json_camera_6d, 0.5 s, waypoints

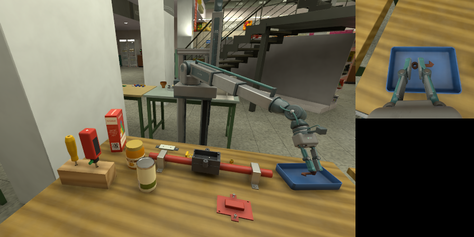R 531 190 651, 4 92 -39, -100 2 -6, 15. Base. Camera 485, 0 -92 -39
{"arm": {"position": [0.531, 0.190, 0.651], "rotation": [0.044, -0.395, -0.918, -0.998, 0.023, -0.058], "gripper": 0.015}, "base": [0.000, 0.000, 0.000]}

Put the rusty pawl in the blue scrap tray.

{"arm": {"position": [0.531, 0.212, 0.661], "rotation": [0.044, -0.394, -0.918, -0.998, 0.024, -0.058], "gripper": 0.001}, "base": [0.000, 0.000, 0.000]}
